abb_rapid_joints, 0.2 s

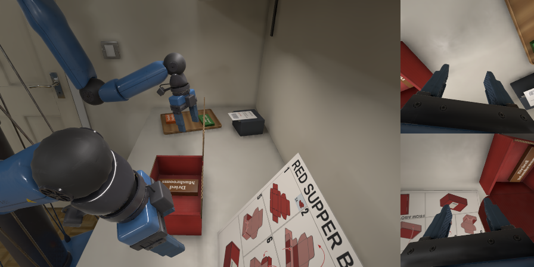R joints 16 17 101 24 -103 -29, 577 -265 172, 33 32 -89, -40 90 17, 64. L joints 2 13 102 1 -105 -32, 540 223 123, 18 -2 -98, 51 86 8, 70. Torso joints 803. Base. Camera 657 -509 518, -9 86 -51, 100 10 -1
T_ROB_R: MoveAbsJ [15.8,17.5,101.1,23.8,-103.0,-28.9], vmax, fine, tool0;
T_ROB_R: g_MoveTo 64.4;
T_ROB_L: MoveAbsJ [1.7,12.8,102.3,1.5,-104.6,-32.0], vmax, fine, tool0;
T_ROB_L: g_MoveTo 70.3;
Set_torso [803.1];
Set_base [0.0,0.0,0.0];

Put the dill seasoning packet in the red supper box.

T_ROB_L: MoveAbsJ [9.0,14.9,98.2,2.8,-103.2,-47.6], vmax, fine, tool0;
Set_base [0.0,0.1,0.0];
